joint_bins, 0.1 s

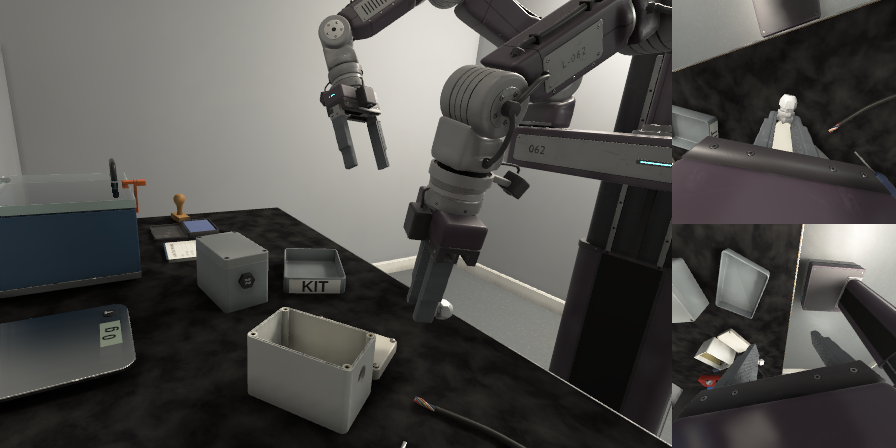R joints 26 48 79 24 71 35, 457 -271 1082, -6 46 -89, -96 -28 -8, 90. L joints -13 76 48 13 55 -21, 559 18 937, -1 -19 -98, 44 88 -17, 25. Torso joints 804. Camera 907 354 1176, -51 -82 -28, -86 51 6

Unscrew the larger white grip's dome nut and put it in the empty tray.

132 133 129 140 129 156 199 130 130 126 141 131 136 0 128
